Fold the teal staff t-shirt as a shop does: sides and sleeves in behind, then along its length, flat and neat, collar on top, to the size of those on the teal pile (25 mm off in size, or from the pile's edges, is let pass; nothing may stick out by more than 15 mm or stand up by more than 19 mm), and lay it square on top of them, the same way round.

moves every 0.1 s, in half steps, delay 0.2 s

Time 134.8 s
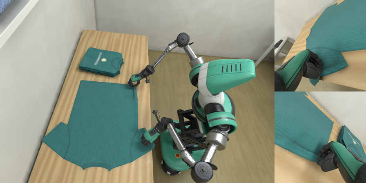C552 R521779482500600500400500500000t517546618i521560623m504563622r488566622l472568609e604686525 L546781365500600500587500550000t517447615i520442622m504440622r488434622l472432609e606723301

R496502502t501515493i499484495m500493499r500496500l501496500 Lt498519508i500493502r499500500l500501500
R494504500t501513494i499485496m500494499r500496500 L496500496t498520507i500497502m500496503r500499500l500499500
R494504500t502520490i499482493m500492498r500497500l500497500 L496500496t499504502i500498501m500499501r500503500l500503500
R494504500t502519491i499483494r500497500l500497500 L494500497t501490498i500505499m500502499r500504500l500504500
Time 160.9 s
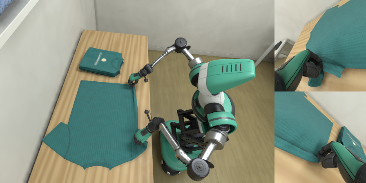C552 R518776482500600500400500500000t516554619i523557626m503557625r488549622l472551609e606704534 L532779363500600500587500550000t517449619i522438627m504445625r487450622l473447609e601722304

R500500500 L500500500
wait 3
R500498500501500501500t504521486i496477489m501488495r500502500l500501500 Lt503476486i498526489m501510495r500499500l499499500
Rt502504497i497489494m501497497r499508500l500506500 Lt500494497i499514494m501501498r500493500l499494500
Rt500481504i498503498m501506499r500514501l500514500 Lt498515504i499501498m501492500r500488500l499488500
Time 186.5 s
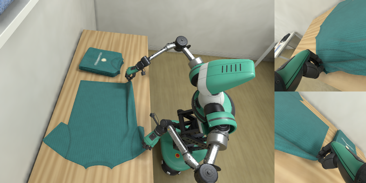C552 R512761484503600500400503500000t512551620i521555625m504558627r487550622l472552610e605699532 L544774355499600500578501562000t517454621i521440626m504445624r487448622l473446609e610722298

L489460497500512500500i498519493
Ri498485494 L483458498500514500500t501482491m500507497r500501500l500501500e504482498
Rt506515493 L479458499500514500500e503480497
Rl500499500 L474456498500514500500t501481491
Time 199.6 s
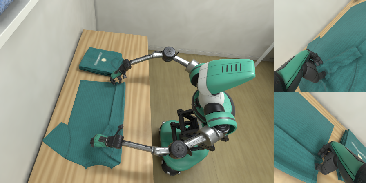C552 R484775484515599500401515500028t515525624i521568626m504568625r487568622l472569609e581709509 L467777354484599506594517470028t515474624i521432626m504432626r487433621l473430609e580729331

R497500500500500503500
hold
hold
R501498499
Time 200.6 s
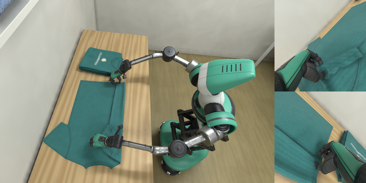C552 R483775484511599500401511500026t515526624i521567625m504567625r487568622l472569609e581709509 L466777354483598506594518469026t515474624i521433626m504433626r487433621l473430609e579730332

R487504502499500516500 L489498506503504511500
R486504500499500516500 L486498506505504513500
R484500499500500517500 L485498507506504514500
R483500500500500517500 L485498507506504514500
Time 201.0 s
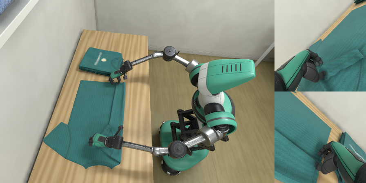C552 R481776484503600500400503500026t515526624i521567625m504567625r487568622l472569609e582709511 L464776355476597508591525468026t515474624i521433626m504433626r487433621l473430609e580731332

R480498500500498517500 L482498507506504514500
R480498500499498516500 L480496509506504514500
R479498499499500516500 L482498507505504513500
R479498499499500516500 L482496507505502513500
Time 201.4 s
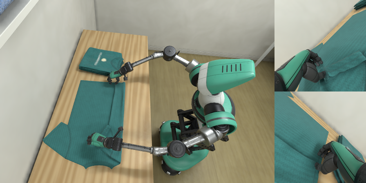C552 R477776484491600500400491500026t515526624i521567625m504567625r487568622l472569609e583710512 L460775357467594513587535466026t515474624i521433626m504433626r487433621l473430609e579734334

R480494498500500517500 L482492507503500511500
R483490500502500516500 L485490507503500508500
R486484500500500514500 L489484506503500508500
R492478500499500513500 L494478506503498508500
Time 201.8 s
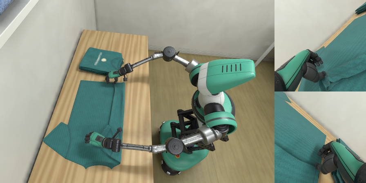C552 R472775484480598500402480500026t515526624i521567625m504567625r487568622l472569609e582710511 L455775359460590517584543466026t515474624i521433626m504433626r487433621l473430609e578735339

R497472500500500511500 L499472501
R499464499499500510500 L503466500502498504500
R499458499500500508500 L504458501502498504500
R500458500500500506500 L506460500500496503500
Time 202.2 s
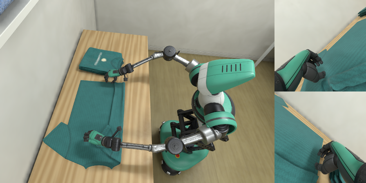C552 R469771485471596500404471500026t515526624i521567625m504567625r487568622l472569609e583709512 L454771360455588518582548468026t515474624i521433626m504433626r487433621l473430609e578735339

R500462500499500504500 L506464503501496501500
R500472500500500503500 L504474501
R500482500 L503482500
hold
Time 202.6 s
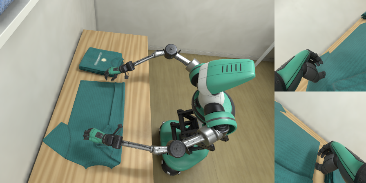C552 R469763484467594500406467500026t515526624i521567625m504567625r487568622l472569609e585706514 L454763360453587517581550470026t515474624i521433626m504433626r487433621l473430609e579733333

hold
hold
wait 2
L501498499
hold
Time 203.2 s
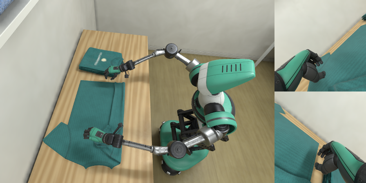C552 R469761484466594500406466500026t515526624i521567625m504567625r487568622l472569609e585705514 L455761360453587518581550470026t515474624i521433626m504433626r487433621l473430609e579732333

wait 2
L503500500t500505500i500495500m500495500r500495500l500495500
L506500503t500511500i500489500m500489500r500489500l500490500e504494490
L510498504t500515500i500485500m500485500r500487500l500487500
L517496505t500516500i500485500m500485500r500485500l500487500
L523500508500502503500
L527502509
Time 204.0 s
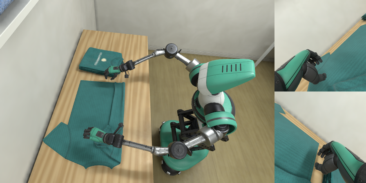C552 R469761484466594500406466500026t515526624i521567625m504567625r487568622l472569609e585705514 L456761360453586517581550470045t515483625i521423626m504423626r487423622l473420610e580731331

L531502511501504501500l500498499
L534502513503504503500
L536502515502504504500
L539504515502504504500l500499500
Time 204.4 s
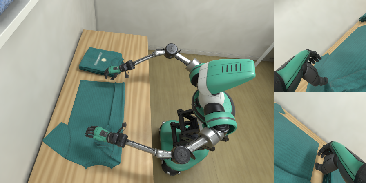C552 R469761484466594500406466500026t515526624i521567625m504567625r487568622l472569609e585705514 L461761362452586518580551469066t515494625i521413626m504413626r487413622l473412609e584732324

L536506515502504504500
L531508513503506503500
L526510511503506503500
L520512508502506504500
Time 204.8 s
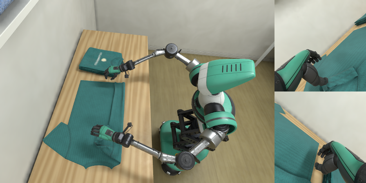C552 R469761484466594500406466500026t515526624i521567625m504567625r487568622l472569609e585705514 L468762365450584521577554468066t515494625i521413626m504413626r487413622l472410609e590733317

L517524508502506504500
L513534507502504504500e508508494
L509536505503504503500
L503532506
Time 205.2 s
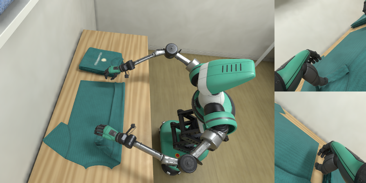C552 R469761484466594500406466500026t515526624i521567625m504567625r487568622l472569609e585705514 L473765367448582524575557465066t515494625i521413626m504413626r487413622l472410609e593736314

L497526506501502501500
L492518509
L487510507
L485506507
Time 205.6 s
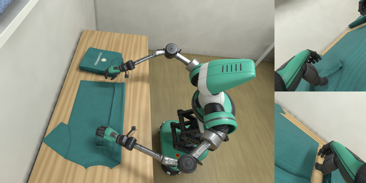C552 R469761484466594500406466500026t515526624i521567625m504567625r487568622l472569609e585705514 L473772369447581526573559465066t515494625i521413626m504413626r487413622l472410609e593737315

L482502507
L480498509
L479498510
L478498509t500499500
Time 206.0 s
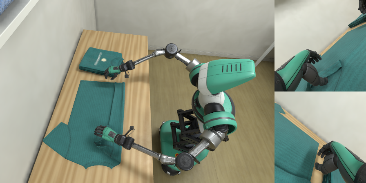C552 R469761484466594500406466500026t515526624i521567625m504567625r487568622l472569609e585705514 L470774370447581526573559465066t515494625i521413626m504413626r487413622l472410609e590738318

L478500512
L478500512
L476500510
L476500510
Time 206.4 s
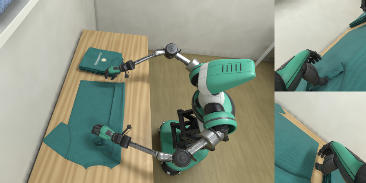C552 R469761484466594500406466500026t515526624i521567625m504567625r487568622l472569609e585705514 L466774372447581526573559465066t515494625i521413626m504413626r487413622l472410609e587740323

L476500513
L476498513
L475498512500500503500
L476498510502500504500
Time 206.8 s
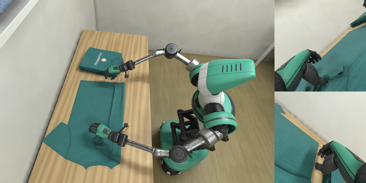C552 R469761484466594500406466500026t515526624i521567625m504567625r487568622l472569609e585705514 L461774375447581526573559465066t515494625i521413626m504413626r487413622l472410609e583741330

L478502512
L479500510502498504500
L479496510502498504500
L482496510502500504500
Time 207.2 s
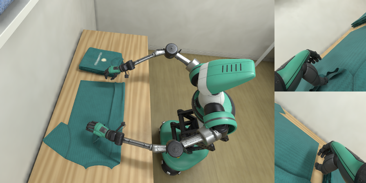C552 R469761484466594500406466500026t515526624i521567625m504567625r487568622l472569609e585705514 L456774377446580527572560465066t515494625i521413626m504413626r487413622l472410609e580742339

L483490509503500506500
L487486507503500506500
L492480503
L496474502500498503500
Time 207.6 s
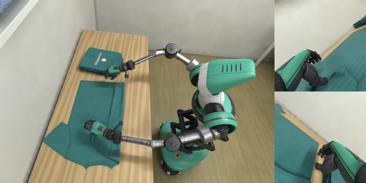C552 R469761484466594500406466500026t515526624i521567625m504567625r487568622l472569609e585705514 L451772379444578528570563466066t515494625i521413626m504413626r487413622l472410609e577742347

L500470500
L504468498500498500500
L504468498500496500500
L503470497
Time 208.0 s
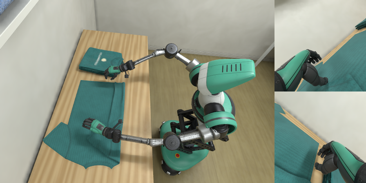C552 R469761484466594500406466500026t515526624i521567625m504567625r487568622l472569609e585705514 L450768380442576528569564467065t515494625i521413626m504413626r487413622l472410609e577740347

L503474497500498500500
L504480498e501482479
L504486498500498500500e501484482
L503490500
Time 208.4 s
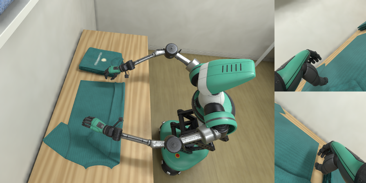C552 R469761484466594500406466500026t515526624i521567625m504567625r487568622l472569609e585705514 L451762379441577527570564468065t515494625i521413626m504413626r487413622l472410609e577738342

hold
hold
hold
R503498497t500502500i500498500m500498500r500498500l500499500 L503498497499500499500t500498500i500502500m500503500r500503500l500503500
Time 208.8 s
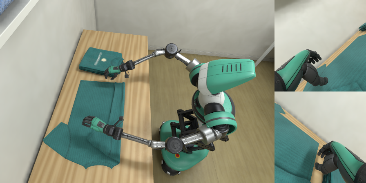C552 R469761484466594500406466500026t515526624i521567625m504567625r487568622l472569609e585705514 L451760379441577526570564469065t515494625i521413626m504413626r487413622l472410609e577735340

R506498497t500507498i500496499m500498499 L508498494498498496500t500492500i500508500m500508500r500509500l500508500
R510498493500500497500t500501500i500498500m500499500 L515496487498496493500t500489500i500511500m500512500r500512500l500512500
R512498487500500494500t500507498i500496499m500498499 L524496481496496490500t500489500i500511500m500512500r500512500l500511500
R515498481498500493500t500498501i500501500m500500501 L533496474494494486500t500490500i500512500m500513500r500512500l500512500
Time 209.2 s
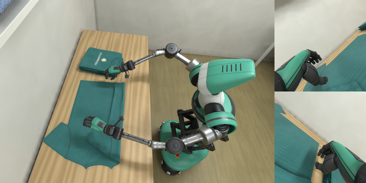C552 R469761484466594500406466500020t515530623i521565625m504565625r487566622l472569609e585705514 L452760379442578525571563469056t515489625i521418626m504418626r487419622l473417609e578735338

R521500478500500492500 L540498467493492482500t500490500i500511500m500506500r500505500l500506500
R525500477501500490500i500502501 L546498461492488479500t500491500i500506500m500506500r500505500l500505500
R528498474501500490500 L550498459494488477500t500496500i500504500r500504500l500503500
R528500471500500489500 L550498459494488477500m500502499
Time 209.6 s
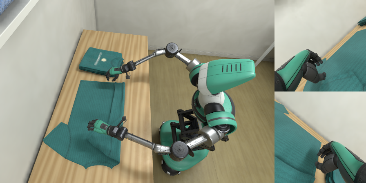C552 R473761480472596500404472500020t515530624i521565625m504565626r487566622l472569609e586704514 L459760372450584519579554470029t515476625i521433626m504431626r487430622l472429609e581728328

R528502471500500489500 L549498461494488477500t501493498i500505499m500503499e522474463
R526502473500500489500 L547498462494488477500t500498500i500500499m500501500
R526502473500500489500 L547498462494488477500i500499500
R526502473500500492500e501500501 L546500464495488479500m500499500
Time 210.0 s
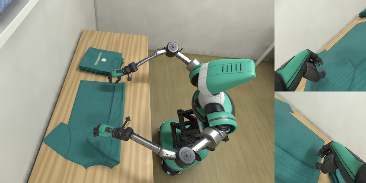C552 R479761474479598500402479500021t515529624i521565626m504565626r487566622l472569609e586701514 L470760364462592510589539476020t515471624i521437625m504435625r487434622l472432609e586723319

R529502473500500492500 L543500464495488479500
R531506474501500490500 L543504464497486477500
R532508470500500489500 L544510462498486479500
R532516467500500489500 L544520459497484480500
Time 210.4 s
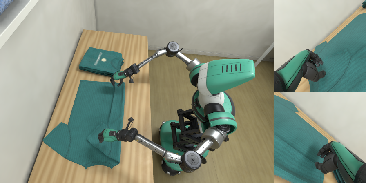C552 R485762468485599500401485500021t515529624i521565626m504565626r487566622l472569609e586701514 L480761355475597504595525483022t515472625i521435626m504435625r487435622l472432609e591719313

R535520467500500489500 L544528459497484480500
R532526470501500490500 L540534464498484482500
R528526474500500492500 L536536468500488483500
R521526481498500493500 L525534477500492489500
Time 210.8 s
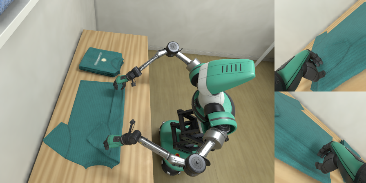C552 R492766462493600500400493500021t515529624i521565626m504565626r487566622l472569609e586700512 L490766347489599501599511494022t515472625i521435626m504434625r487435622l472432609e595719309

R513524490500500494500 L515532487500494492500e503500497
R507524496 L507528496
R504522498 L503524500500500497500
R504522501 L501524499500500497500
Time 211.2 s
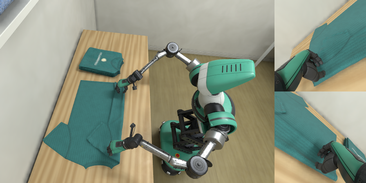C552 R495771458498600500400498500021t515529624i521565626m504565626r487566622l472569609e584700511 L495773343497600500600503500022t515472625i521435626m504434625r487435622l472432609e598720306

R503520500 L503522500
R501518501 L501520501
R500516500 L500516500
R501514501499500499500 L500514500
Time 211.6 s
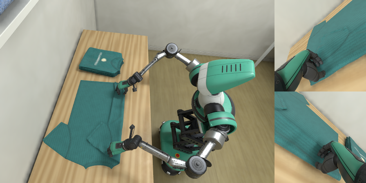C552 R496776458498600500400498500021t515529624i521565626m504565626r487566622l472569609e584702511 L495778343498600500600502500022t515472625i521435626m504434625r487435622l472432609e597721307

R500512500 L500510500
R500510500 L500508500
Rt499499500 L500508500
R500510500m500501499 L500508500
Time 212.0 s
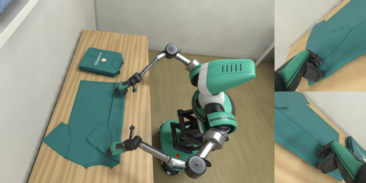C552 R496777458498600500400498500021t515529624i521565626m504565626r487566622l472569609e583703510 L495780343498600500600502500022t515472625i521435626m504434625r487435622l472432609e597722307

hold
R506510500i500501500 L503508500t501501500
R510510501 L508508500
R514510500t500499501m500500501 L514506500
R518508501 L518506498
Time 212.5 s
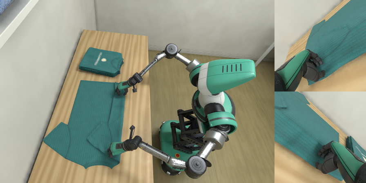C552 R496778458498600499400498500022t515529624i521566626m504566625r487566622l472569609e583703511 L495780343498600500600502500021t515471624i521435626m504434625r487435622l472432609e597722307

R524508501t500498501 L523506500
R527510501i500499499 L524506498t500504500
R527510501m500499500 L525506499
R527508501t500497500i500498499 L525506499t500504501
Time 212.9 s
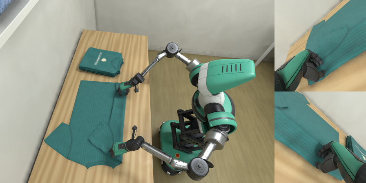C552 R500778458497600500400497500022t515529624i521567626m504566625r487566622l472569609e585702512 L499780343497600500600503500020t515470624i521434626m504434625r487435622l472432609e600722305

R526508502 L523506500t500504501
R523508502 L520506500t500499500i500503499m500501500r500504500l500505500
R514508503i500499500m501499500 L514506500t501492498i500507498m500503499r500506500l500507500
Rt501503499r500495500l500495500 Lt501488497i500508498m500504499
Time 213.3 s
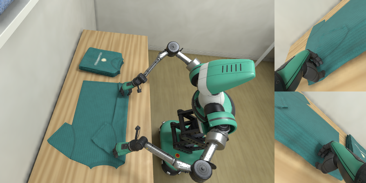C552 R505778458497600500400497500022t515529624i521565625m504566625r487566622l472569609e587701515 L504780343497600500600503500021t515471624i521435626m504434625r487435622l472432609e603722302

R503508500t501511497i500497499m500497499 Lt501492498
Rt502517495i500493498m500496498 Lt500497500i500502500r500502500
Rm500496499 Lt500502501l500502500
Lt500503502i500499501m500500501r500502500
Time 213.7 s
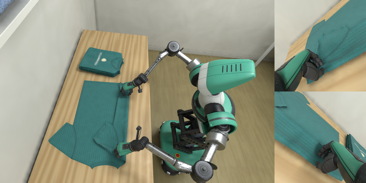C552 R506778458498600500400498500015t515534623i521564624m504564624r487562622l472564609e588701516 L505780343498600500600502500007t516461621i521442624m504438624r487440622l472439609e605722302

Rt500502500i500498500r500499500l500499500 Lt500504501l500502500
Rt499496502i500501501l500498500 Lm500501501r500502500
Rt499494503m500500501r500498500 Ll500502500
Rt499494502i500502501l500498500 Lt499503501
Rt500495502
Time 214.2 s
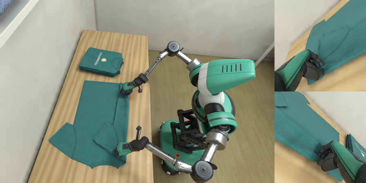C552 R506778458498600500400498500003t516543620i521560624m504562624r487561622l472563609e587701516 L505780343498600500600502500009t516464623i521441625m504438625r487442622l472441609e605722301

Rr500499500
Ri500502501 Lt500502501r500501500
Rt500498501r500499500l501499500
R503506500 L501504499
R506508500r500499500 L504506498
R513508501l500499500 L511506500
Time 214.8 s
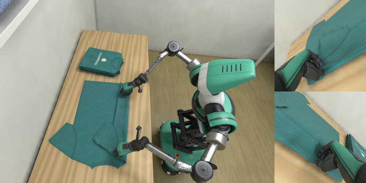C552 R506778458498600500400498500011t516536623i521561624m504562624r487559622l472561609e588701516 L505780343498600500600502500011t515466624i521441625m504438625r487444622l472442609e605722302

R521506501 L518504498
R527506501 L524504498
R530508501 L525506499
R533508501 L527506501
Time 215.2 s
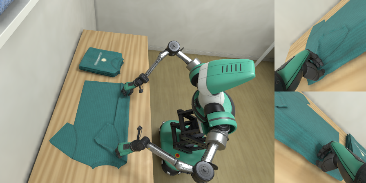C552 R508778458497600500400497500012t516535624i521563625m504562625r487558622l473559609e588701517 L507780343497600500600503500011t515465624i521441625m504438625r487444622l472442609e606722301

R533506501t499498500 L527504501
R531506502e510506515 L527506498e517492491
R530506501 L527506498
R531506499 L528504499
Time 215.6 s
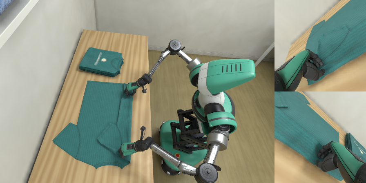C552 R514778458497600500400497500013t516535624i521563625m504562625r487558622l473559609e591700520 L512780343497600500600503500011t515466624i521441625m504438625r487444622l472442609e610722298

R531506499 L528506499
R530506501 L527506498
R528506502 L525506499
R524506501 L520506500
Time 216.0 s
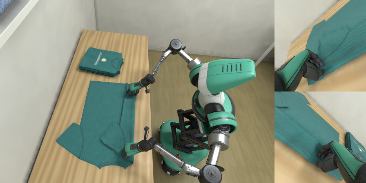C552 R520778458497600500400497500014t515534624i521563625m504562625r487558622l473559609e593701523 L517780343497600500600503500011t515466624i521441625m504438625r487444622l472442609e614721296

R517506500 L514506500
R510506501 L508506500
hold
hold
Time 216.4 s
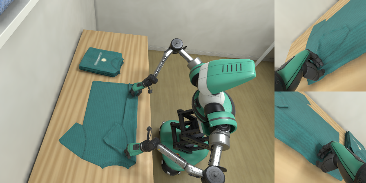C552 R524778458497600500400497500014t515534624i521563625m504562625r487558622l473559609e595701524 L521780343497600500600503500011t515466624i521441625m504438625r487444622l472442609e617721295

R503506500
Rt500498500i500501500m500500501r500501500l500502500 Lt500504501i500498501m500499500r500498500l500498500
Rt500494501i500504501m499504501r500507500l499508500 Lt500509501i500492501m500494500r500491501l499491501
Rt500490500i500507500m500508500r500510500l499512500 Lt500514501i500487501m500489500r501488500l500488501
Rt500490500i500508500m500509500r500510500l500512500 L501504499499500499500t500514500i500486500m500489500r500484500l500486500
Rt500491500i500508500m500509500r500509500l501508500 Lt500514501i500488500m500490501r500490499l500489499
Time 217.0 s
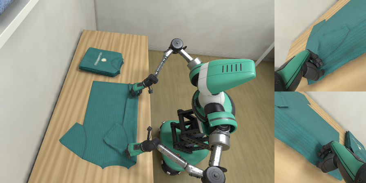C552 R524778458497600500400497500016t515532624i521564625m504563625r487559622l472562609e595701525 L521780343498600500600502500014t515467624i521439625m504437625r487442622l472439610e617721295

Rt500496501i500507501m500507501 Lt500512500i500491499m500493500r500493500l501493499
Rt500499500i500506501m500506501 Lt500510500i500494500
Lm500496500
R499504501i501504501 Lt500497500r500502500l500502500
